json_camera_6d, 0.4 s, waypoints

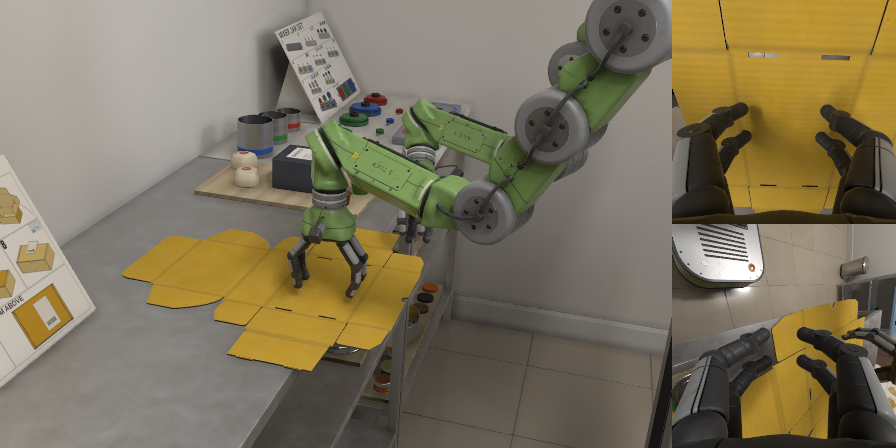R 159 17 1694, -10 93 -34, -31 -36 -88, 29, tips 19 -23 146, 18 22 146, -18 23 146, -18 -23 146. L -16 103 1515, -3 92 39, -95 -14 27, 80, tips 18 48 147, 18 -48 147, -18 -48 147, -18 48 147. Base. Camera 720, 3 -92 -39
{"right": {"position": [0.159, 0.017, 1.694], "rotation": [0.944, -0.015, -0.330, -0.313, -0.356, -0.881], "gripper": 0.029, "thumb": [0.019, -0.023, 0.146], "index": [0.018, 0.022, 0.146], "middle": [-0.018, 0.023, 0.146], "ring": [-0.018, -0.023, 0.146]}, "left": {"position": [-0.016, 0.103, 1.515], "rotation": [-0.305, 0.362, -0.881, -0.952, -0.144, 0.271], "gripper": 0.080, "thumb": [0.018, 0.048, 0.147], "index": [0.018, -0.048, 0.147], "middle": [-0.018, -0.048, 0.147], "ring": [-0.018, 0.048, 0.147]}, "base": [0.000, 0.000, 0.000]}

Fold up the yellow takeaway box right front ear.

{"right": {"position": [0.155, 0.040, 1.703], "rotation": [0.944, -0.016, -0.329, -0.313, -0.357, -0.880], "gripper": 0.029, "thumb": [0.019, -0.023, 0.146], "index": [0.018, 0.023, 0.146], "middle": [-0.018, 0.023, 0.147], "ring": [-0.018, -0.023, 0.147]}, "left": {"position": [-0.019, 0.119, 1.522], "rotation": [-0.305, 0.362, -0.881, -0.952, -0.142, 0.272], "gripper": 0.080, "thumb": [0.018, 0.048, 0.147], "index": [0.018, -0.048, 0.147], "middle": [-0.018, -0.048, 0.147], "ring": [-0.018, 0.048, 0.147]}, "base": [0.001, 0.000, 0.000]}
